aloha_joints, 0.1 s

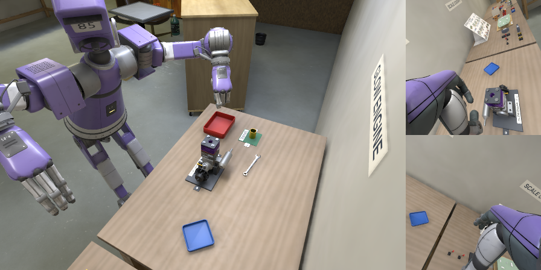R joints 28 112 22 105 105 -72 23, 447 -381 385, 0 0 -100, 100 0 0, 96, tips 15 -12 123, 21 106 124, 4 106 125, -13 107 122. L joints 99 62 -49 117 91 -81 7, 463 187 271, 0 0 -100, -70 72 0, 8, tips 18 -30 106, 18 -63 107, 6 -43 74, -10 -40 66. Torso joints 441. Base. Camera 876 -425 796, -46 58 -68, 79 61 -1
[1.734, 1.085, -0.855, 2.034, 1.595, -1.412, 0.119, 0.08, 0.018, -0.030, 0.106, 0.018, -0.063, 0.107, 0.006, -0.043, 0.074, -0.010, -0.040, 0.066, 0.490, 1.955, 0.378, 1.829, 1.827, -1.261, 0.401, 1.00, 0.015, -0.012, 0.123, 0.021, 0.106, 0.124, 0.004, 0.106, 0.125, -0.013, 0.107, 0.122, 0.441, 0.000, 0.000, 0.000]

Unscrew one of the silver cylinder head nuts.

[1.702, 0.979, -0.846, 1.866, 1.761, -1.461, -0.326, 0.08, 0.018, -0.030, 0.107, 0.018, -0.064, 0.108, 0.006, -0.043, 0.074, -0.010, -0.040, 0.066, 0.489, 1.956, 0.378, 1.828, 1.827, -1.260, 0.399, 1.00, 0.015, -0.012, 0.123, 0.021, 0.106, 0.124, 0.004, 0.106, 0.125, -0.013, 0.107, 0.122, 0.441, 0.000, 0.000, 0.000]
